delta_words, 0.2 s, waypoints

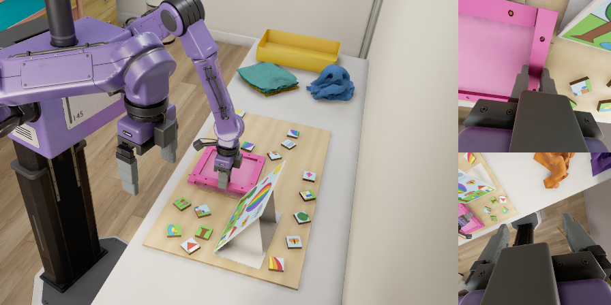R -103 526 606, 0 100 0, -53 0 -85, 94. L 50 934 1037, -1 100 0, -29 0 -96, 22. Base. Camera 1781, 4 62 78, 100 -7 0

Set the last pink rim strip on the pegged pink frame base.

R right 0 tipaway 0 L down 5 near 1 close 11 B500500500
